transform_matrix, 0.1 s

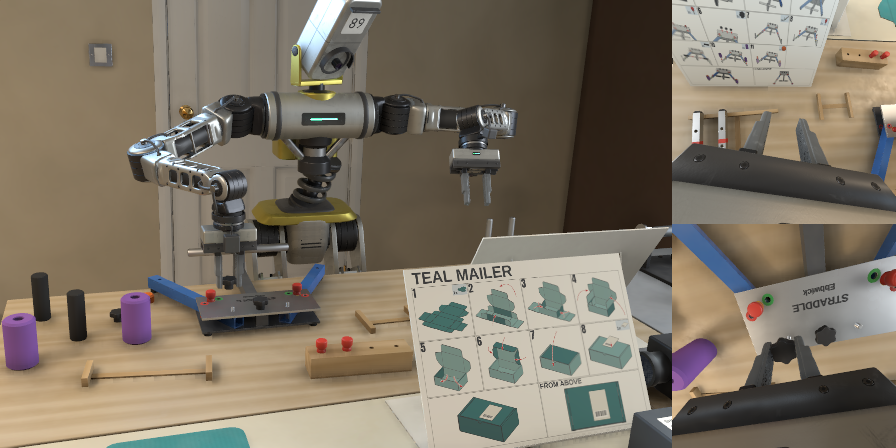R 479 -311 105, 1 0 -100, -1 100 0, 29. L 457 276 253, 57 -15 -81, -26 -97 -1, 36. Base. Camera 1925 -550 670, -91 30 -28, 30 95 4
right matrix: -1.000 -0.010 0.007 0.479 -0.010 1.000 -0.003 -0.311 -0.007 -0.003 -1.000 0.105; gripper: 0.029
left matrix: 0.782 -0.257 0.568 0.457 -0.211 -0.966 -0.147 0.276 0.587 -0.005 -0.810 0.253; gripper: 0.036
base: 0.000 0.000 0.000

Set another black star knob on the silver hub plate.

right matrix: -0.996 -0.087 0.001 0.475 -0.087 0.996 0.003 -0.307 -0.001 0.003 -1.000 0.092; gripper: 0.019
left matrix: 0.781 -0.257 0.568 0.457 -0.211 -0.966 -0.147 0.275 0.587 -0.005 -0.810 0.253
